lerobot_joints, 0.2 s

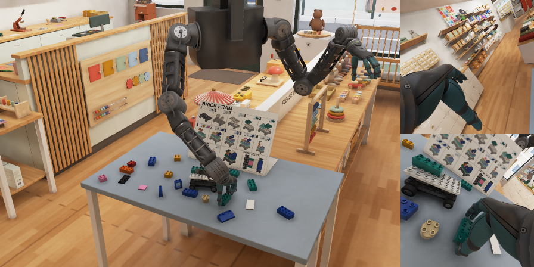R joints 37 21 -54 48 80 -84 -120, 461 -189 22, -2 -1 -100, -65 76 0, 78, tips 15 0 124, 24 94 125, 6 93 125, -10 40 66. L joints 2 26 36 134 44 -90 -4, 449 437 467, 34 -1 -94, -94 0 -34, 96, tips 15 12 123, 21 -106 124, 4 -106 125, -13 -107 122. Torso joints 521. Base. Camera 1733 -706 959, -86 28 -42, 32 95 -2
{"right_j1.pos": 37.4, "right_j2.pos": 21.3, "right_j3.pos": -53.9, "right_j4.pos": 47.7, "right_j5.pos": 80.5, "right_j6.pos": -83.6, "right_j7.pos": -119.8, "right_grip.pos": 81, "right_thumb_x.pos": 14.8, "right_thumb_y.pos": 0.2, "right_thumb_z.pos": 124.4, "right_index_x.pos": 23.9, "right_index_y.pos": 93.6, "right_index_z.pos": 125.5, "right_middle_x.pos": 6.2, "right_middle_y.pos": 93.1, "right_middle_z.pos": 125.3, "right_ring_x.pos": -10.0, "right_ring_y.pos": 40.5, "right_ring_z.pos": 65.7, "left_j1.pos": 2.3, "left_j2.pos": 26.1, "left_j3.pos": 36.4, "left_j4.pos": 134.5, "left_j5.pos": 44.0, "left_j6.pos": -90.2, "left_j7.pos": -3.8, "left_grip.pos": 100, "left_thumb_x.pos": 15.1, "left_thumb_y.pos": 12.0, "left_thumb_z.pos": 123.1, "left_index_x.pos": 21.1, "left_index_y.pos": -105.7, "left_index_z.pos": 124.2, "left_middle_x.pos": 4.0, "left_middle_y.pos": -106.2, "left_middle_z.pos": 125.3, "left_ring_x.pos": -12.6, "left_ring_y.pos": -106.9, "left_ring_z.pos": 121.5, "t1.pos": 521.4, "forward.pos": 0.0, "left.pos": 0.0, "turn_left.pos": 0.0}

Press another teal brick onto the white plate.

{"right_j1.pos": 37.3, "right_j2.pos": 21.3, "right_j3.pos": -53.9, "right_j4.pos": 47.9, "right_j5.pos": 80.4, "right_j6.pos": -83.6, "right_j7.pos": -119.7, "right_grip.pos": 79, "right_thumb_x.pos": 14.9, "right_thumb_y.pos": 2.8, "right_thumb_z.pos": 124.4, "right_index_x.pos": 23.9, "right_index_y.pos": 91.2, "right_index_z.pos": 125.5, "right_middle_x.pos": 6.2, "right_middle_y.pos": 90.6, "right_middle_z.pos": 125.3, "right_ring_x.pos": -10.0, "right_ring_y.pos": 40.6, "right_ring_z.pos": 65.6, "left_j1.pos": 2.3, "left_j2.pos": 26.1, "left_j3.pos": 36.4, "left_j4.pos": 134.5, "left_j5.pos": 44.0, "left_j6.pos": -90.2, "left_j7.pos": -3.8, "left_grip.pos": 100, "left_thumb_x.pos": 15.0, "left_thumb_y.pos": 12.0, "left_thumb_z.pos": 123.1, "left_index_x.pos": 21.1, "left_index_y.pos": -105.7, "left_index_z.pos": 124.2, "left_middle_x.pos": 4.0, "left_middle_y.pos": -106.2, "left_middle_z.pos": 125.3, "left_ring_x.pos": -12.6, "left_ring_y.pos": -106.9, "left_ring_z.pos": 121.5, "t1.pos": 521.4, "forward.pos": -0.1, "left.pos": 0.1, "turn_left.pos": 0.0}
